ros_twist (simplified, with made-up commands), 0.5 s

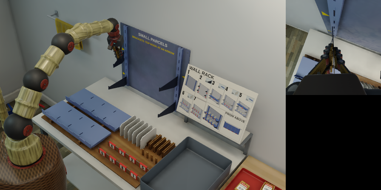R 725 519 327, 23 25 -94, 74 -67 1, 3. Camera 93 -1260 1425, 33 73 -60, 91 -41 1

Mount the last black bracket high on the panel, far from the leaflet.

twist: {linear: {x: 0.003, y: 0.000, z: -0.001}, angular: {x: 0.00, y: 0.00, z: 0.00}}
gripper: {position: 0.000}
